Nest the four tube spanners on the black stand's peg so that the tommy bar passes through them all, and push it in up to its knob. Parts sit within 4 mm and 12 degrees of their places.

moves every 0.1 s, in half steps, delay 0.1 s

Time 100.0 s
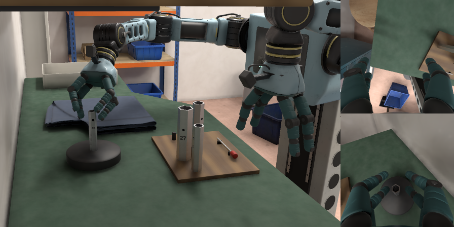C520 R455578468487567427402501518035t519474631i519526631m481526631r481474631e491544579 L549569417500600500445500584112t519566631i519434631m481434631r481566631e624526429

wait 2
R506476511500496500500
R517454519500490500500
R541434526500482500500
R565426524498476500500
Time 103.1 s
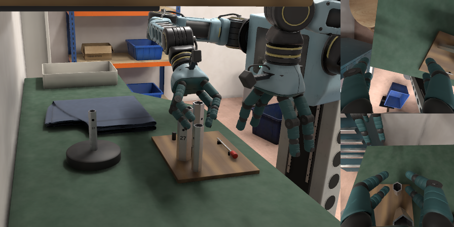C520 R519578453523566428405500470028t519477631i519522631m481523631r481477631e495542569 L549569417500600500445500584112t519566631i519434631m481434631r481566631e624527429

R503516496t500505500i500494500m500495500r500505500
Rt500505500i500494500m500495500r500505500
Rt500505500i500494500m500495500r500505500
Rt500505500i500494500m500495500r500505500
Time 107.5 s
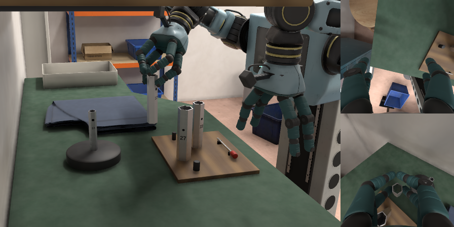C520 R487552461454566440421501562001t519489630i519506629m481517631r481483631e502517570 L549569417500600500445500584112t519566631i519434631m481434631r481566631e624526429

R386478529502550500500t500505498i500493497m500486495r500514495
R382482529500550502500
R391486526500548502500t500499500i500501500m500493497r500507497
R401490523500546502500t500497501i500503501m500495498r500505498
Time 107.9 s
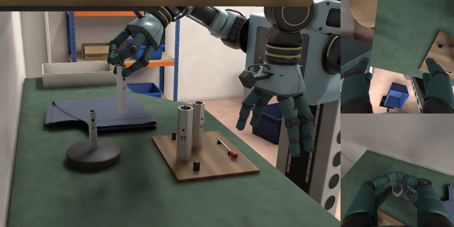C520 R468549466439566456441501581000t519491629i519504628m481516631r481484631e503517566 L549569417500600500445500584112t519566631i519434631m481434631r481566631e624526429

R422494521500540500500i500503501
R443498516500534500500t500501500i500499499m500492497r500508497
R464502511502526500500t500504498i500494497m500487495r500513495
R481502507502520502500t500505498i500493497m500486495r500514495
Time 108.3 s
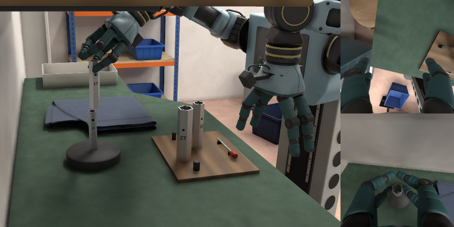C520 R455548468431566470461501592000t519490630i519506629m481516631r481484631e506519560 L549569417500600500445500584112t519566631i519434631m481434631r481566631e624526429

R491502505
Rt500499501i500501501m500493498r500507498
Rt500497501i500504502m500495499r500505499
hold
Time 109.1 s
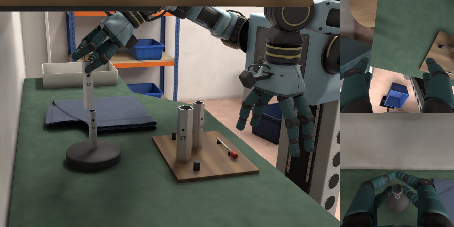C520 R453549469429566476467500594000t519491629i519504628m481516631r481484631e507519557 L549569417500600500445500584112t519566631i519434631m481434631r481566631e624526429

R505502507498500498500t500498501i500503501m500495498r500505498
R508508511499500496500t500497501
R508512511499500496500t500498501r500505499
R505512509t500501499i500498499m500491497r500509497
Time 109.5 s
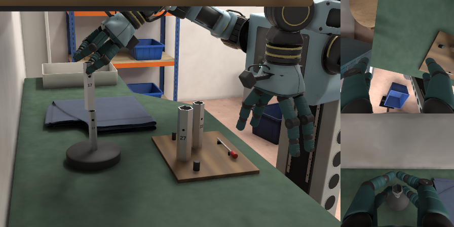C520 R454550469430566475467501594001t519489630i519506629m481517631r481483631e506519559 L549569417500600500445500584112t519566631i519434631m481434631r481566631e624526429

R503512507t500505498i500493497m500486495r500514495
R501512504
hold
Rt500498501i500503501m500495498r500505498
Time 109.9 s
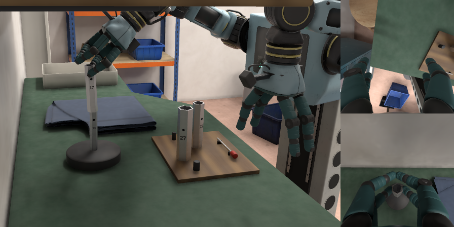C520 R454551470430567475467501594000t519491629i519504628m481516631r481484631e506520559 L549569418500600500445500584112t519566631i519434631m481434631r481566631e624526429

R500506502
Rt500498501r500505499
Rt500501499i500498499m500491497r500509497
Rt500505498i500493497m500486495r500514495
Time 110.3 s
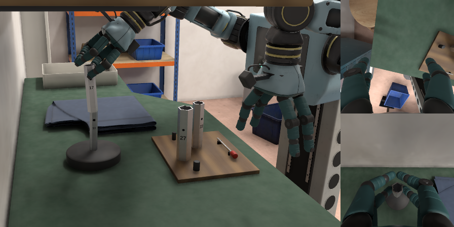C520 R454552470430567475467501594000t519490630i519506629m481517631r481484631e506520559 L549569417500600500445500584112t519566631i519434631m481434631r481566631e624526429

hold
R502496502t500503499i500496498m500487495r500512495
R500488502t500497502i500504502m500495499r500505499
R500480502t500497502
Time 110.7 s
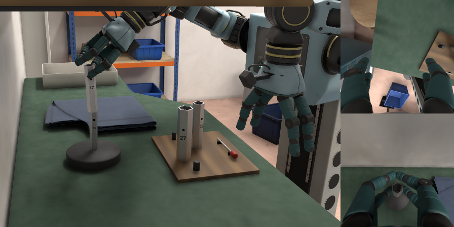C520 R454552470430567475467501594000t519491629i519505628m481516631r481484631e506520559 L549569417500600500445500584112t519566631i519434631m481434631r481566631e624526429

R494476501t500498500i500502501m500494498
R490480500t500503498i500496498m500489496r500511496
Rt500505497i500492496m500486494r500514494
Ri500493497m500486495
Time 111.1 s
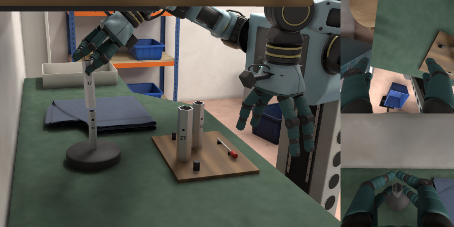C520 R452549469430567475467501594000t519491629i519504628m481516631r481484631e507520558 L549569417500600500445500584112t519566631i519434631m481434631r481566631e624526429

Rt500502499i500496498m500488495r500512495
Rt500497502i500504502m500495499r500505499
hold
Rt500498501i500503501m500494498
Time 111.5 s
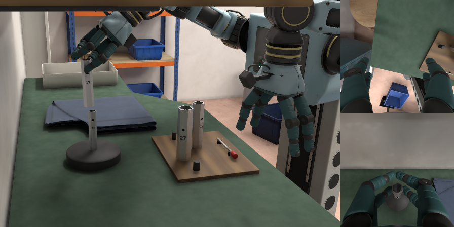C520 R452548469430567475467501594001t519489630i519506629m481517631r481483631e507520558 L549569417500600500445500584112t519566631i519434631m481434631r481566631e624526429

Rt500503499i500496498m500489496r500511496
Rt500506497i500492496m500486494r500514494
Rt500505498m500486495
R507504505500498500500t500501499i500498499m500490496r500510496
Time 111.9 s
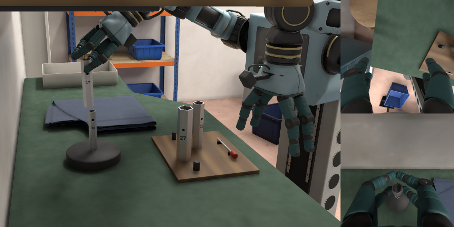C520 R452548469430567475467501594000t519491629i519504628m481516631r481484631e507520558 L549569417500600500445500584112t519566631i519434631m481434631r481566631e624526429

R513512508t500497501i500504501m500495498r500505498
R513516508
R509516505500498500500t500499501i500501501m500493498r500507498
R505516505t500503499i500495498m500488496r500512496
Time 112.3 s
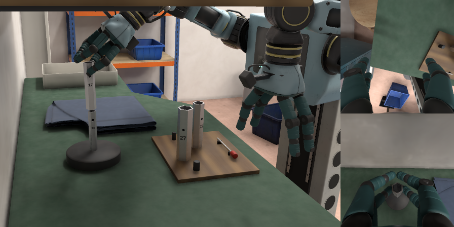C520 R454551470430567474466501594002t519489630i519507629m481517631r481483631e506520560 L549569417500600500445500584112t519566631i519434631m481434631r481566631e624526429

R503514505t500505498i500492497m500486495r500514495
R501508504i500494497
Rt500501499i500498499m500490496r500510496
Rt500498501i500504502m500495499r500505499
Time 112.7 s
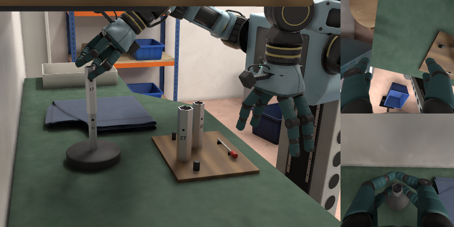C520 R454553470430567474466501594000t519491629i519504628m481516631r481484631e505520560 L549569417500600500445500584112t519566631i519434631m481434631r481566631e624526429

hold
Rt500499501i500502501m500493498r500507498
Rt500503499i500495498m500488496r500512496
Rt500505498i500493497m500486495r500514495
hold
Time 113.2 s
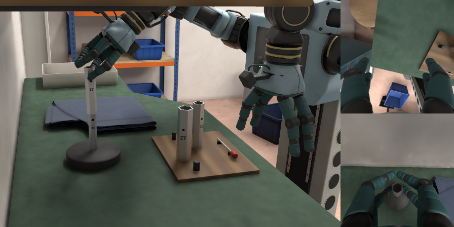C520 R454553470430567474466501594000t519491629i519505628m481516631r481484631e505520560 L549569417500600500445500584112t519566631i519434631m481434631r481566631e624526429

R501498504t500501499i500498499m500490496r500511496
Rt500497501i500503501m500495498r500505498
hold
Rt500499500i500501500m500493497r500507497
Rt500504499i500496498m500488496r500512496
Rt500505498i500493497m500486495r500514495
hold
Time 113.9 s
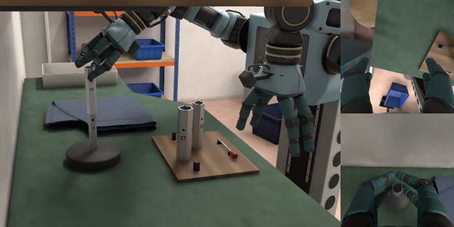C520 R454553470430567474466501594000t519491629i519505628m481516631r481484631e505520560 L549569417500600500445500584112t519566631i519434631m481434631r481566631e624526429

Ri500495498
Rt500497501i500504501m500495498r500505498
hold
Rt500498501i500503501
R501502504t500503499i500497499m500490496r500510496
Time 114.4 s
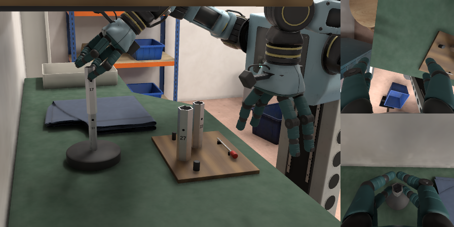C520 R454553470430567474466501594002t519489630i519507629m481517631r481483631e505520560 L549569417500600500445500584112t519566631i519434631m481434631r481566631e624526429

R501518504t500505498i500492497m500486495r500514495
R501538504t500505498i500493497
R501556504
R502564502t500498501i500504502m500495499r500505499
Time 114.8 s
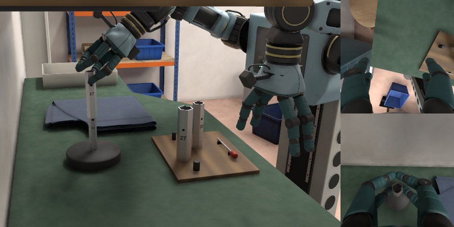C520 R454558470430567474466500594000t519491629i519504628m481516631r481484631e504522560 L549569417500600500445500584112t519566631i519434631m481434631r481566631e624526429

R502568502
R504568503t500498501i500503501
R503566505t500502499i500497498m500490496r500510496
R501558504t500505498i500492496m500486494r500514494
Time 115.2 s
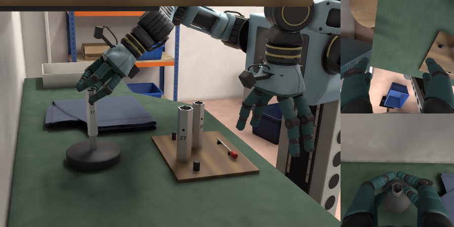C520 R454569470430567474466501594001t519490630i519506629m481516631r481483631e503526560 L549569417500600500445500584112t519566631i519434631m481434631r481566631e624526429

R501546504
R501534504t500503499i500495498m500487495r500513495
R502520502t500497500i500502500m500493497r500507497
Rt500488502i500515503m500504500r500496500
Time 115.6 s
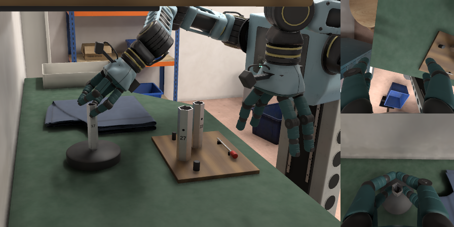C520 R454576470430567474466501594000t519491629i519504628m481516631r481484631e502529560 L549569417500600500445500584112t519566631i519434631m481434631r481566631e624526429

Rt500482502i500523503m500511500r500489500
Rt500484501i500521502m500513500r500488500
Ri500513501m500510500
Rm500504500
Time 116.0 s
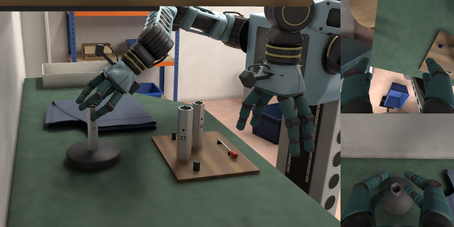C520 R454576470430567474466501594037t519473631i519526631m481528631r481473631e502529560 L549569417500600500445500584112t519566631i519434631m481434631r481566631e624526429

Rt500499500r500499500
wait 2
R521482509497498504500
R544468515497494506500
R576458522497492508500e502454529
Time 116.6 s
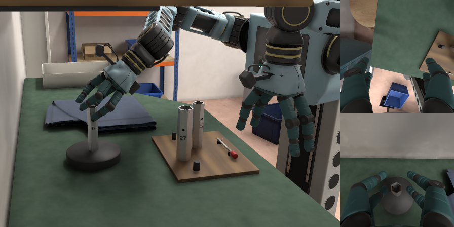C520 R456575470430566473465501594040t519471631i519528631m481528631r481472631e501527562 L549569417500600500445500584112t519566631i519434631m481434631r481566631e624526429

R603456526497492510500
R621460528496494512500
R631466530496494512500
R635470531496494514500
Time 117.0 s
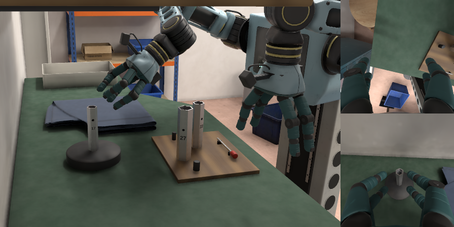C520 R472568474427561468461501592040t519471631i519528631m481528631r481472631e503519566 L549569417500600500445500584112t519566631i519434631m481434631r481566631e624526429

R637474533494492513500
R638478535494490515500
R638482537493488517500
R637486541491486519500
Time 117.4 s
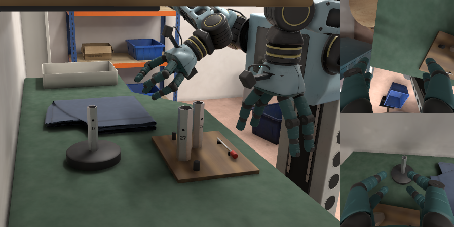C520 R494564479424553462456501590040t519471631i519528631m481528631r481472631e506512567 L549569417500600500445500584112t519566631i519434631m481434631r481566631e624526429

R635494545489482521500
R630510552487476522500e534474475
R619530558486472524500e535482469
R596552561487470522500e527494466
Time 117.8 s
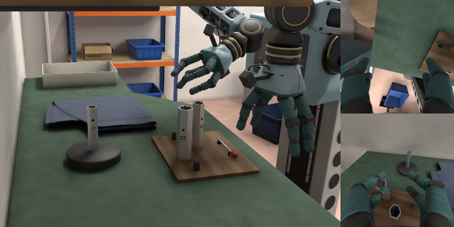C520 R516564486424541450446501584040t519471631i519528631m481528631r481472631e511508563 L549569417500600500445500584112t519566631i519434631m481434631r481566631e624526429

R570568559487470518500e522506463
R541572547488472514500e526504461
R522566532490476511500e532498462
R504550515493482509500e527496472
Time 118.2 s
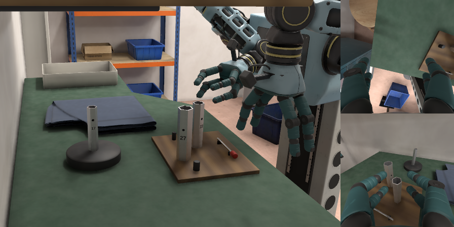C520 R527574494430528435432501574040t519471631i519528631m481528631r481472631e516508557 L549569417500600500445500584112t519566631i519434631m481434631r481566631e624526429

R496534501495488505500e515500480
R494520499
R496510499500496500500
hold
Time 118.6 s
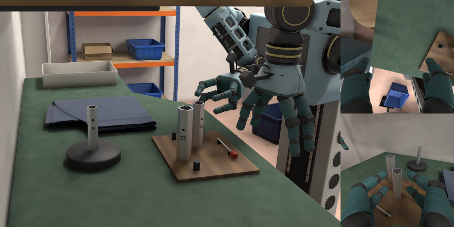C520 R527580494433524429427500569040t519471631i519528631m481528631r481472631e518509554 L549569417500600500445500584112t519566631i519434631m481434631r481566631e624526429

hold
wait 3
R500498502
hold
R500498500
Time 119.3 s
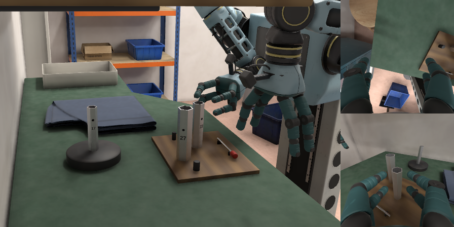C520 R527580494434525429427500568040t519471631i519528631m481528631r481472631e518508555 L549569417500600500445500584112t519566631i519434631m481434631r481566631e624526429

hold
hold
hold
R491506493
R482512483500502502500
